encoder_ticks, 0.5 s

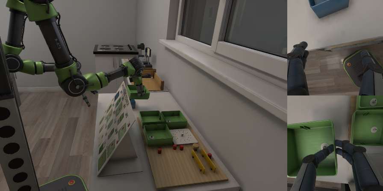R joints -4 7 95 37 -73 105, 589 -125 1032, 27 0 -96, -31 -95 -8, 0, tips 0 -8 144, 12 6 146, -12 6 146. L joints 2 -26 110 40 -87 33, 360 132 947, 51 -19 -84, -60 -77 -19, 126, tips 0 75 145, 12 -74 147, -12 -74 147. Torso joints 834. Base. Camera -21 -1022 1513, 53 74 -41, 83 -56 5
2002,2128,3126,2471,1220,3248,0,0,-8,144,12,6,146,-12,6,146,2071,1757,3297,2502,1061,2419,126,0,75,145,12,-74,147,-12,-74,147,834,0,0,2048

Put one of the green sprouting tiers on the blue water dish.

1787,2106,3098,2332,1395,3366,0,0,16,129,12,-14,136,-12,-14,136,2071,1757,3296,2502,1061,2419,126,0,75,145,12,-74,147,-12,-74,147,834,0,0,2048
